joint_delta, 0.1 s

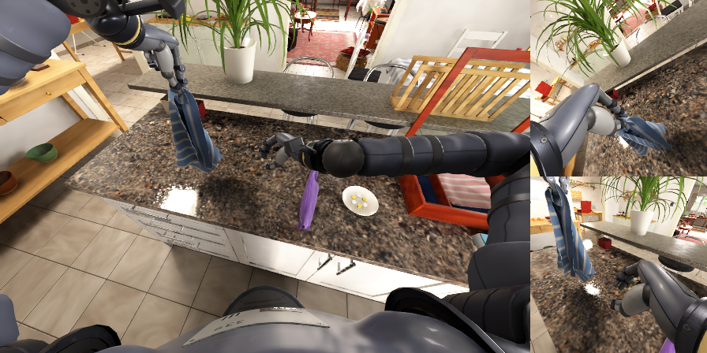R joints 90 54 -98 136 29 -50 111, 469 -42 182, 14 59 -79, 97 7 22, 23, tips 15 28 124, 24 66 125, 6 66 126, -10 40 66, -22 39 60. L joints 102 43 -70 106 70 -88 53, 562 146 355, 13 -2 -99, -98 14 -13, 0, tips 13 -34 125, 23 -46 124, 8 -50 126, -10 -43 56, -22 -42 51. Torso joints 752. Base. Head -6 52. Camera 125 -8 547, 62 -6 -78, -10 -100 0

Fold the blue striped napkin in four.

R442466525487431477589501t500500500i500500500m500500500r500500500l501500500 Lt503481494i498506498m498508496r500500500l500500500 B500500500
